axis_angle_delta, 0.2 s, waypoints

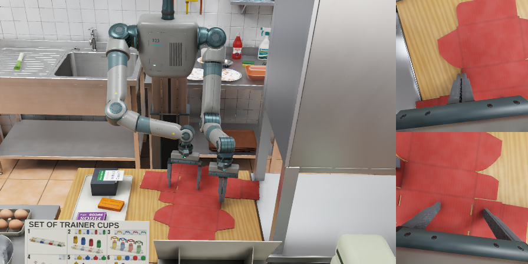R 561 93 17, 26 -4 -97, -14 -99 0, 126. L 682 265 43, 22 -2 -98, -13 -99 -1, 2. Base. Camera 2089 95 1264, -85 3 -53, 2 100 3

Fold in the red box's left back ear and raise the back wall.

right position: -0.1 -0.1 -1.5; rotation: -0.80 0.22 0.56 1.2; gripper: 12.8
left position: -0.6 0.2 0.5; rotation: -0.62 0.78 -0.08 0.8; gripper: 0.3
base: 0.0 0.0 0.0
